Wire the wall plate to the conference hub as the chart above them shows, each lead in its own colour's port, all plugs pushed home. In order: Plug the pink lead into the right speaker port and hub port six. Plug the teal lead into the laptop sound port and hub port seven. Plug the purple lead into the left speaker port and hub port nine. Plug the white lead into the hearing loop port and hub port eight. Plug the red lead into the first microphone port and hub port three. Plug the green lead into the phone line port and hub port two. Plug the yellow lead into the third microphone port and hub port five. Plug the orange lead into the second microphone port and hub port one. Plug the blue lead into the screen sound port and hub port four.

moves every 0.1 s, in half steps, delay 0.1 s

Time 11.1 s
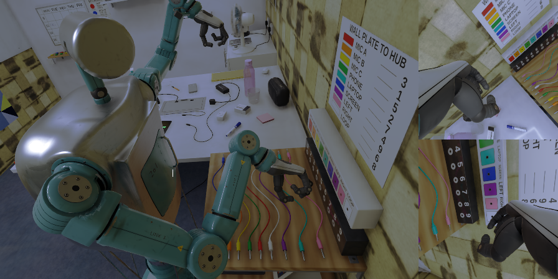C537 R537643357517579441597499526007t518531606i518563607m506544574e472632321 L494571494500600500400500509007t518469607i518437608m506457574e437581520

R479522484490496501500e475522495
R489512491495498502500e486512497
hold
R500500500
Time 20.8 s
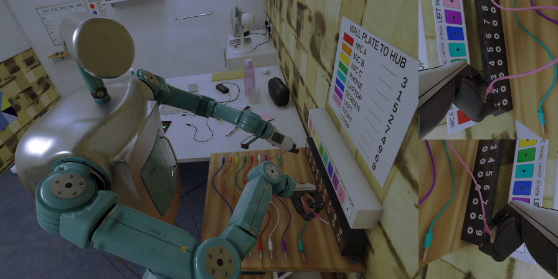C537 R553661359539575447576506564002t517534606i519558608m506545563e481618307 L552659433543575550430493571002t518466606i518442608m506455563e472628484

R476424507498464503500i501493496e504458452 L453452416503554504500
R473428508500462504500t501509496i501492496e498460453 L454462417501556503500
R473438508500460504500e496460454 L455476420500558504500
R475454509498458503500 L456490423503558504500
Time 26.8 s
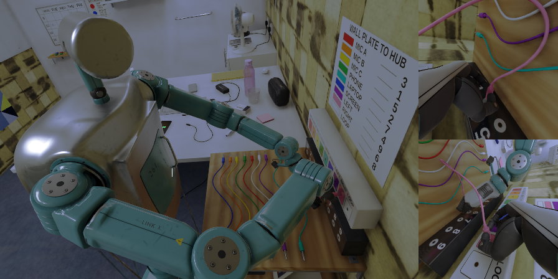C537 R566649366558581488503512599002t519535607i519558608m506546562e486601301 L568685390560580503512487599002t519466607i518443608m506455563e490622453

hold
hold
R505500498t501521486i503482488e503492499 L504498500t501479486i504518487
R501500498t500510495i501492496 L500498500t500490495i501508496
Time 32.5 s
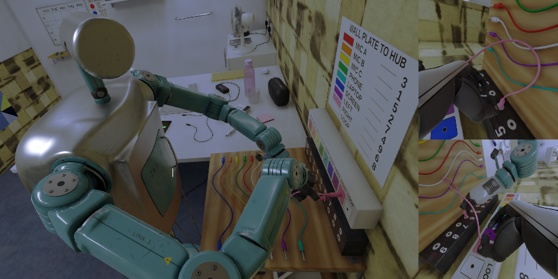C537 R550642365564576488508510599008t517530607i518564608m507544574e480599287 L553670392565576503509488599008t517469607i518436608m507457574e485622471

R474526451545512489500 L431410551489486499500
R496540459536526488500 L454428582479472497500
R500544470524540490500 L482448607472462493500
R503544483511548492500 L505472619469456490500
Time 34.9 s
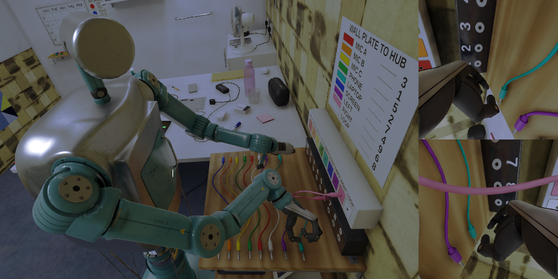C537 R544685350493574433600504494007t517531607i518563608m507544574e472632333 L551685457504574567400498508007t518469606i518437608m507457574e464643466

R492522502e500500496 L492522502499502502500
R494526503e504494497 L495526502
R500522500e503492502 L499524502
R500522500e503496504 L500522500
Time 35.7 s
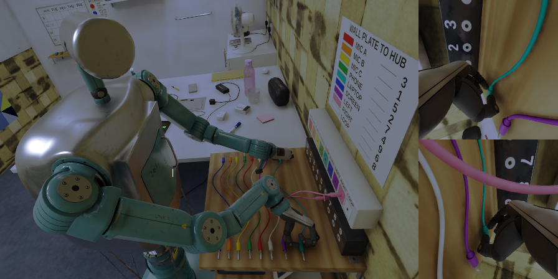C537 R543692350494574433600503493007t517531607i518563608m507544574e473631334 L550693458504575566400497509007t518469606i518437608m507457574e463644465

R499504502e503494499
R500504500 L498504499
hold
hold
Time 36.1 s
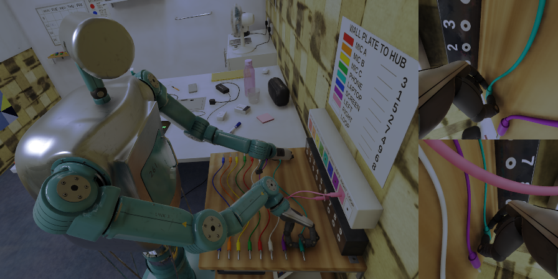C537 R543693350494574433600502493007t517531607i518563608m507544574e474630334 L550693458504575566400498509007t518469606i518437608m507457574e463644465

Rt500502500i500497500 Lt500498500i500503500
Rt501504500i501495500 Lt500496500i501505500
hold
Rt500504500i500495500 Lt500497500i501505500
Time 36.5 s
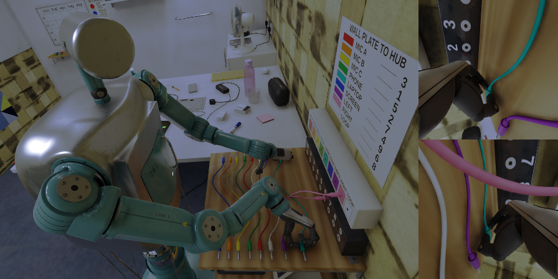C537 R543693350494574434600502493004t517533607i518561608m507544574e474630334 L550693458504575566400498509004t518467606i518439608m507457574e463644465

Ri500495500 Lt500498500i500505500
Rt500500499i500498499m500500499 Lt500501499i500502499
Rt501503497i501495497m500500497 Lt501498498i501504498m500500498
Rt502506495i502493495 Lt501494496i501506496m500500497
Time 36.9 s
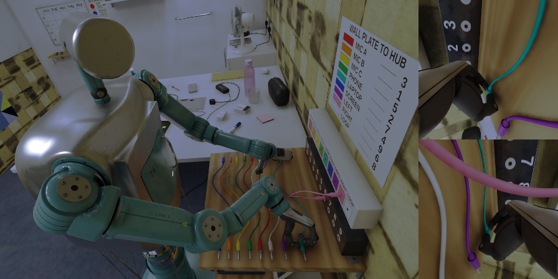C537 R543693350494575434600502493002t517534607i518559608m507544574e474630334 L550693458504575566400498509002t517466606i518441608m507457574e463644465

Rt501507496i501493496m500500497 Li501506496m500500497
Rt501508497i502492497m500500497 Lt501492497i502508497m500500497
Ri501492497m500500497 L500504500m500500497
Rm500500497 Li501508497m500500497
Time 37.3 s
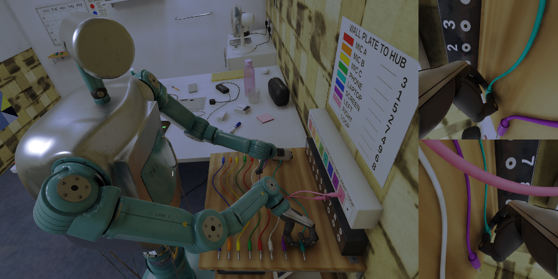C537 R543693350494574434600502493002t518534606i519558607m507544570e474630334 L550693458504575566400498509001t518466606i519442607m507457570e463644465

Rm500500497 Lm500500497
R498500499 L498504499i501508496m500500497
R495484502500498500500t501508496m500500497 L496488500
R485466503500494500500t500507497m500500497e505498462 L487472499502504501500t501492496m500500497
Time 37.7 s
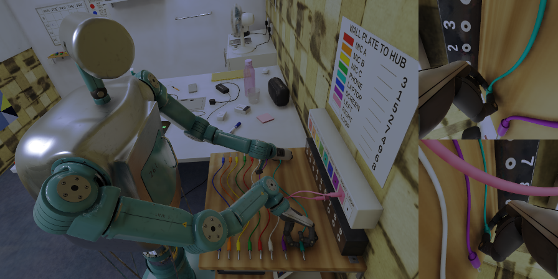C537 R542693350494575434600502494001t518534606i518558608m507544567e474630334 L550693457504575566400497509001t518466606i519442608m507457567e463644465

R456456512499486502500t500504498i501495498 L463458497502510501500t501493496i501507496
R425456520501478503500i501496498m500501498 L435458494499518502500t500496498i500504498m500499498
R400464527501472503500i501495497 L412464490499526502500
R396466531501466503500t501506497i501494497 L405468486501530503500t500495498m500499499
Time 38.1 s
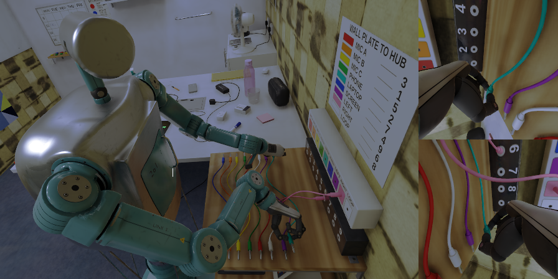C537 R532684354502575434600503506002t517534606i519558608m507544564e472632323 L541685456510575566402497519002t518466606i519442608m507456564e456644472

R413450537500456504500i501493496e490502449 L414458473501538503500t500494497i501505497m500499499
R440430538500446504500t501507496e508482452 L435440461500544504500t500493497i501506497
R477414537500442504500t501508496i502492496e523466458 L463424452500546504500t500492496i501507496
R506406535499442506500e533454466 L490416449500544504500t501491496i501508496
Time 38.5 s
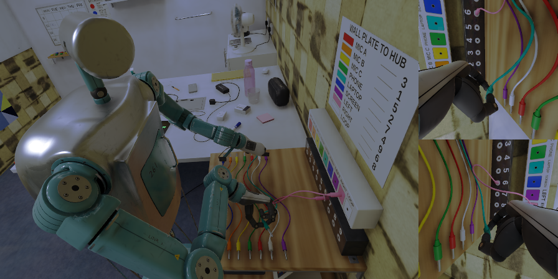C537 R517674360520575438594504535002t518534606i518558608m507545563e470633310 L526676451525575561410495543002t518466606i519442608m507455563e444641486

R523408533497442505500t501509496i502491495e536446468 L510414449501542503500
R528420532498442503500e530444466 L522414448503542504500
R529438530498442503500 L527416444503542504500i502508495
R530454528498442503500 L530422441501544503500
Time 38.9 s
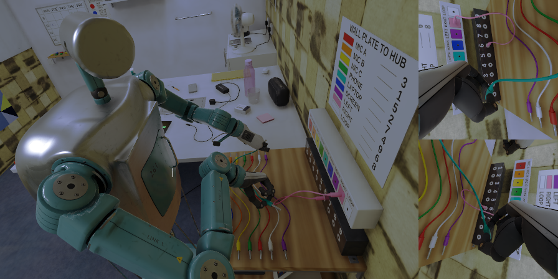C537 R520655368542576450570508571002t518534606i519558608m507545563e476622303 L527658440541575551428493569002t518466606i518442608m507455563e452635490

R529474525500442504500 L533432441501548503500
R533492523498442503500 L533444441501552503500
R545522523498446503500 L531460440501554503500
R559550521499450502500 L533476441501554503500
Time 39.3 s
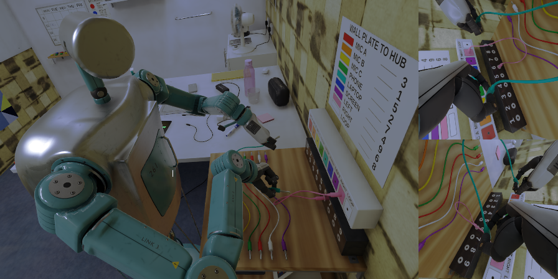C537 R527649375558576470533511594002t518534606i519558608m507545563e479613296 L534643426555576535457490590002t518466606i519442608m507455563e465629489

R567574515499466502500 L537492441501554503500
R569588508500482500500 L544506442503552504500
R568596506500492500500 L558520445502542501500
R568596501 L569530449500532500500
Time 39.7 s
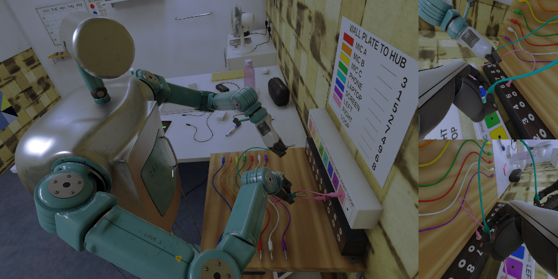C537 R543665379562577486507512599002t518534606i519558608m507545563e480613298 L544641411563577511498488599002t518466606i519442608m507455563e475624485

R564592499 L574538461500518500500
R560584499 L571538475
R550560500500500500500 L557530488
R539536499 L540522495
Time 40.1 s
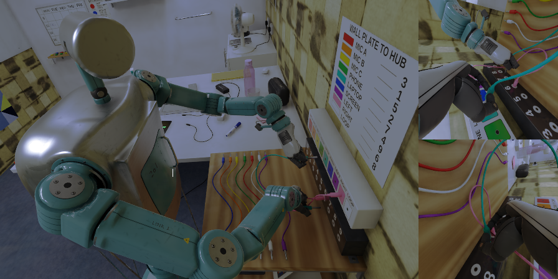C537 R557683379563577486507512599002t518534606i519557608m507545563e482617310 L559649403564577503510488599002t518466606i519442608m507455563e483623474

R522518498t501508496i501492496m500500499 L519512499
Rt500505498i500495498 Lt501495497i500505497
Rt500504498i500496498 Lt501497498i500503498
Rm500500501 L500500500
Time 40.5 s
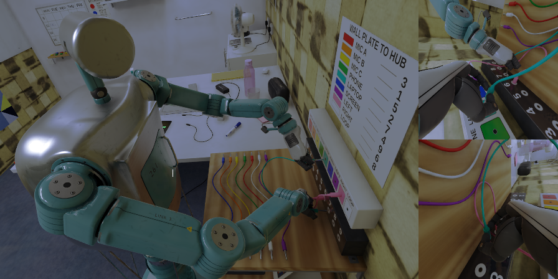C537 R561686379563577486507512599002t518534606i519558608m507545562e483616316 L563651403564577504509488599002t518466606i519442608m507455563e485622471

hold
hold
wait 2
Rt501506497i501495497 L502500501501500503500t500495498i500504498m500500501
R504498500500498500500t501508496i501492496 L506496501502500517500t500493497i501507497
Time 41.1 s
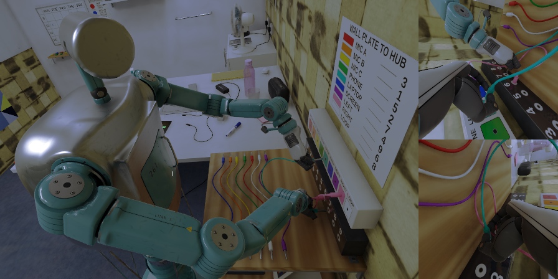C537 R561686379563577486507512599002t518534606i519557608m507545563e483616316 L563651403564577504509488599002t518466606i519442608m507455563e485622471

R507498499t501509496 L511492501503498531500t500492496i501507496
R507498499499498497500 L509492500502498526500t501491496i502508496
R504500500i502491495m500500499 L504498500m500500499
R503500502500500500500 L503500499
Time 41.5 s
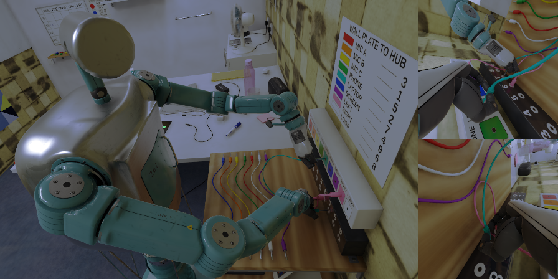C537 R562686378563576487506512599002t518534606i518557608m507545563e484616317 L564650403551586505510488599002t518466606i518442608m507455564e490618466

R503500502 L504498500
R504500500 L504500500
R504500500 L504500500
R504500500 L505500498
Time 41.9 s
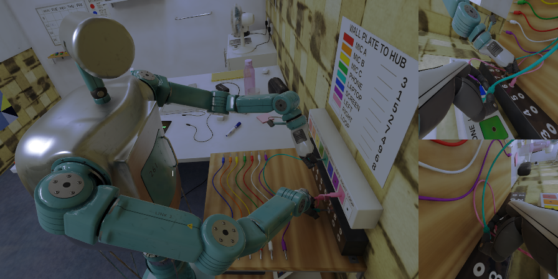C537 R562686379563576487506512599002t518534607i519557608m507545563e484616318 L565650403551586505510488599002t518465606i520442608m507455563e490617466

R505500498 L505500498
R508500498 L507500499
R509500500 L507500499
R507500499 L507500499
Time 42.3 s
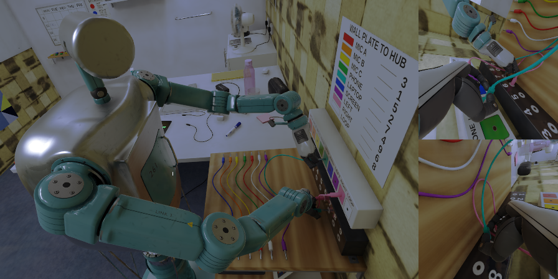C537 R564686378563576487506512599002t518534607i519557608m507545563e484615319 L566650403551586505510488599002t518465606i520442608m507455563e491617465

R504500500 L505500498
hold
hold
hold
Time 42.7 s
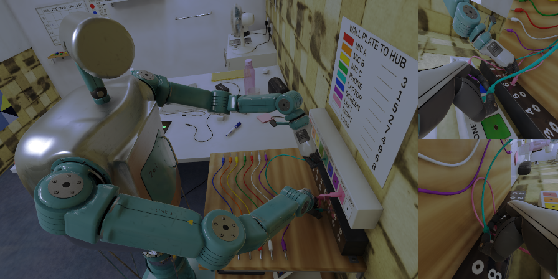C537 R565686378563576487506512599002t518534607i519557608m507545563e484615320 L567650403551586505510488599002t518466606i520442608m507455563e491617464

R500500500499500502500t501512494i502489494 L502500501t501489495i501510494
R500500500501500503500e505492503 L504500500501500503500i501511494
R502500501501500503500 Lt501489494
Rt501514493i500488492 L504498500501500503500t501486492i502513492
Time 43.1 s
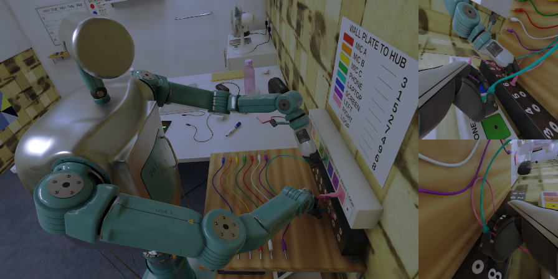C537 R565685378562577487506512599002t518534606i521557608m507545563e485614320 L567650403550586505510488599002t518466607i519442608m507455563e492616464

R501500503501500503500t501516492i500486491 Lt502484491i503515491
R502500501500500504500t502518490i500484489 L504500500499498502500t502481489i504517489
Rt502520488i501482487 L504500500499498502500t502479487i504519487
R504498500t503523485i503480485 L506498501501500503500t503477485i505521486
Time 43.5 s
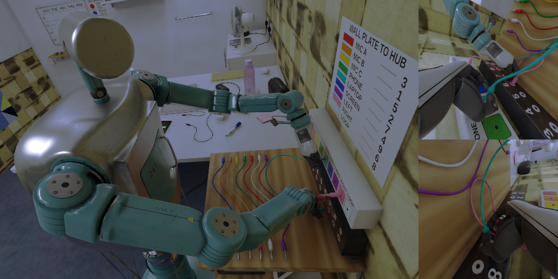C537 R565685378561578487506512599002t518534607i521557608m507545563e485614321 L567650403549587506511488599002t518466607i519442608m507455563e492616463

R504498500501500503500t503525483i504478483 L506498501501500503500t503476484i505521485
R506498501 L506498501
R507500499t503525483 L508498502
R507500499 L511498501
